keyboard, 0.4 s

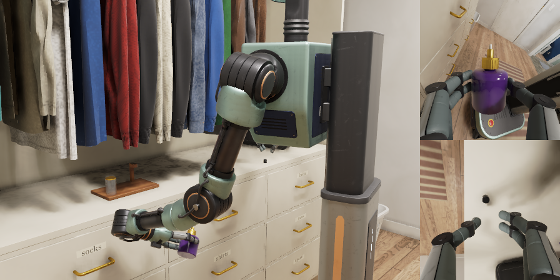R 267 426 1910, -2 99 17, -84 -10 53, 30, tips 0 -24 145, 12 23 146, -12 23 146. L -71 591 1263, 76 46 46, 65 -43 -63, 53, tips 0 34 145, 12 -36 147, -12 -35 146. Base. Camera 1298, 0 20 98, 100 0 0

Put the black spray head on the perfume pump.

R> a8 f10 s14 k5 q6 j3 x1 L> x15
